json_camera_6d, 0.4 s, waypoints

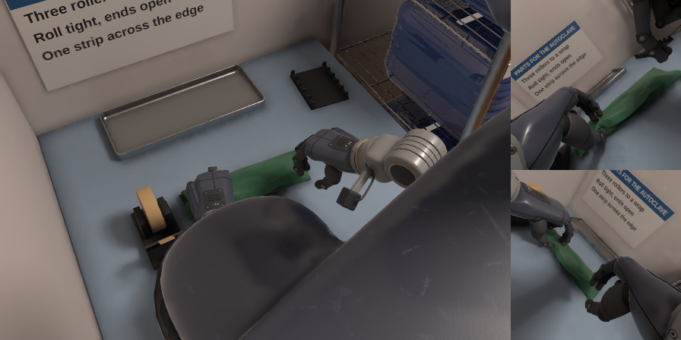R 103 10 920, -17 45 88, -70 -68 22, 24, tips 15 27 124, 24 66 125, 6 66 126, -10 40 66, -21 39 60. L -64 48 940, -7 12 99, 16 98 -11, 20, tips 15 -29 124, 24 -65 125, 7 -64 126, -10 -40 66, -22 -39 59. Base. Camera 1643, -3 -62 -78
{"right": {"position": [0.103, 0.010, 0.920], "rotation": [-0.695, 0.575, -0.432, -0.699, -0.681, 0.218], "gripper": 0.024, "thumb": [0.015, 0.027, 0.124], "index": [0.024, 0.066, 0.125], "middle": [0.006, 0.066, 0.126], "ring": [-0.010, 0.040, 0.066], "little": [-0.021, 0.039, 0.060]}, "left": {"position": [-0.064, 0.048, 0.940], "rotation": [0.985, -0.152, 0.086, 0.161, 0.981, -0.112], "gripper": 0.020, "thumb": [0.015, -0.029, 0.124], "index": [0.024, -0.065, 0.125], "middle": [0.007, -0.064, 0.126], "ring": [-0.010, -0.040, 0.066], "little": [-0.022, -0.039, 0.059]}, "base": [0.000, 0.000, 0.000]}

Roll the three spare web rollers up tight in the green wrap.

{"right": {"position": [0.103, 0.010, 0.920], "rotation": [-0.695, 0.575, -0.432, -0.699, -0.681, 0.218], "gripper": 0.023, "thumb": [0.015, 0.027, 0.124], "index": [0.023, 0.066, 0.125], "middle": [0.006, 0.066, 0.126], "ring": [-0.010, 0.040, 0.066], "little": [-0.021, 0.039, 0.060]}, "left": {"position": [-0.064, 0.045, 0.939], "rotation": [0.985, -0.152, 0.086, 0.161, 0.981, -0.111], "gripper": 0.012, "thumb": [0.015, -0.034, 0.124], "index": [0.024, -0.061, 0.125], "middle": [0.007, -0.059, 0.125], "ring": [-0.010, -0.040, 0.066], "little": [-0.021, -0.039, 0.060]}, "base": [0.000, 0.000, 0.000]}
